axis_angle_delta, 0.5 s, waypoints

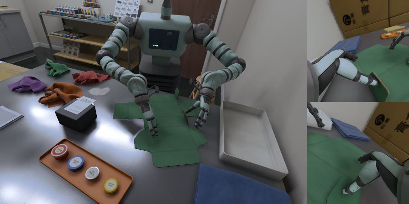R 662 -17 24, 7 32 -94, 97 19 14, 81, tips 15 -11 102, 18 89 104, 3 90 105. L 623 154 59, 22 -47 -86, -97 -17 -16, 81, tips 28 7 104, 18 -89 104, 3 -90 106. Base. Camera 1133 -24 509, -80 -1 -59, -6 100 7

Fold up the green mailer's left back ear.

right position: 0.3 0.1 -1.4; rotation: 0.19 -0.97 -0.17 2.3; gripper: 7.4; thumb: -0.5 0.8 0.1; index: 0.0 0.0 0.0; middle: 0.0 0.0 0.0
left position: 0.7 -3.4 -3.3; rotation: 0.97 0.14 0.21 10.6; thumb: -0.8 0.2 0.0; middle: 0.1 0.0 0.0
base: 0.0 0.0 0.0
